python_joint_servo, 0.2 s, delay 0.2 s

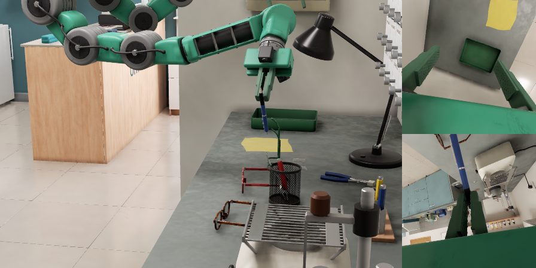R joints 7 45 29 35 -1 -129 -54, 622 -490 291, -9 -71 -69, 98 -17 5, 8. L joints 20 55 57 10 146 142 -156, 639 376 442, 27 -27 -92, -96 -4 -27, 104. Torso joints 396. Camera 741 -1937 608, -17 95 -27, 98 18 -1
right.servo_j([0.126, 0.782, 0.509, 0.604, -0.022, -2.249, -0.935])
right.gripper.move(0.008)
left.servo_j([0.344, 0.965, 0.988, 0.167, 2.546, 2.485, -2.715])
left.gripper.move(0.104)
torso.move(0.396)

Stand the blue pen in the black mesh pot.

right.servo_j([0.027, 0.630, 0.507, 0.736, -0.294, -1.951, -1.211])
right.gripper.move(0.000)
left.servo_j([0.344, 0.964, 0.988, 0.168, 2.547, 2.485, -2.714])
